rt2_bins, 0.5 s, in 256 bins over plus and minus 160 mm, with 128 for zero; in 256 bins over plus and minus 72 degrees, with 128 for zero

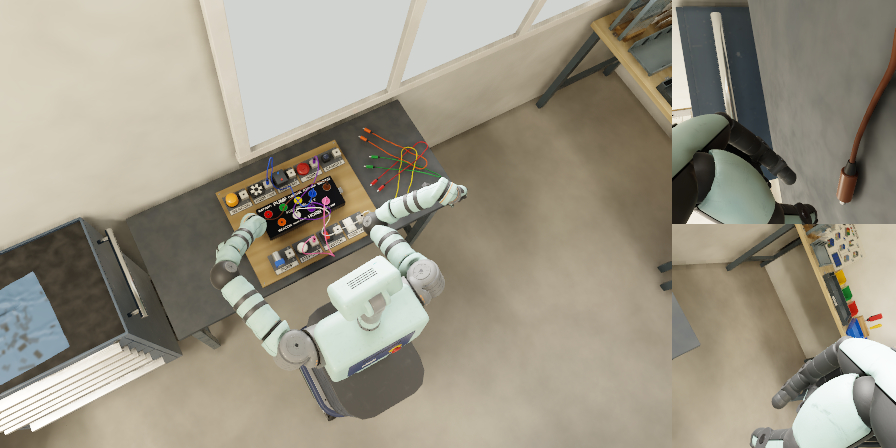R 270 -520 1059, -25 -4 -97, 17 -99 0, 11, tips 13 23 104, 13 55 105, 5 37 62. L 493 298 875, -58 38 -72, -55 -83 0, 11, tips 13 -23 105, 13 -56 105, 6 -37 62. Base. Camera -61 287 2694, 26 -22 -94, -47 -88 7

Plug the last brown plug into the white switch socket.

0 128 128 128 128 128 128 222 128 128 128 128 128 128 128 128 128 127 129 110 130 131 131 220 128 128 128 128 128 128 128 128 128 128 128 128
